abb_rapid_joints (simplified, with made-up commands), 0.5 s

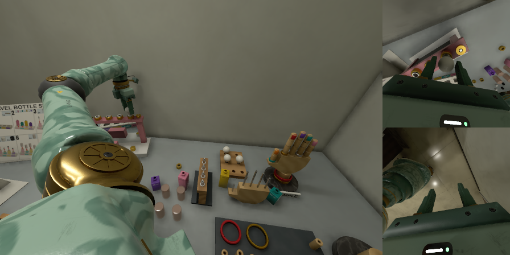R joints 61 89 -61 132 116 -102 44, 331 -377 143, -1 0 -100, 51 -86 -1, 54. L joints 67 107 -63 55 135 -113 6, 187 787 243, -1 1 -100, 31 -95 -1, 46. Torso joints 310. Base. Head 58 34. Camera 124 75 565, 44 70 -56, 85 -53 0
T_ROB_R: MoveAbsJ [60.8,89.1,-60.6,132.3,116.3,-102.1,44.3], v10, fine, tool0;
T_ROB_R: g_MoveTo 54.5;
T_ROB_L: MoveAbsJ [67.0,106.7,-62.9,55.2,135.0,-112.8,6.0], v10, fine, tool0;
T_ROB_L: g_MoveTo 45.5;
Set_torso [310.3];
Set_base [0.0,0.0,0.0];
Set_head [57.9,34.0];

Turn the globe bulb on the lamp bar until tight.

T_ROB_R: MoveAbsJ [61.0,89.1,-60.5,132.3,116.5,-102.3,44.4], v10, fine, tool0;
T_ROB_L: MoveAbsJ [54.5,108.6,-59.5,54.6,140.4,-106.9,64.8], v100, fine, tool0;
Set_torso [309.3];
Set_head [57.8,34.1];
